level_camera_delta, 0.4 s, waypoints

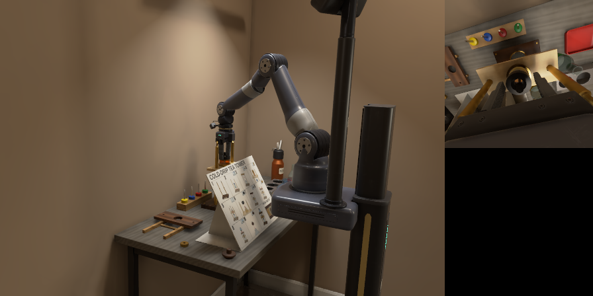R 21 372 1811, 0 100 0, 44 0 90, 63. Base. Camera 614, 0 18 98, 100 -3 0

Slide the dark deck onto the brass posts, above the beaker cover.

R499424500500500500501 B500500500
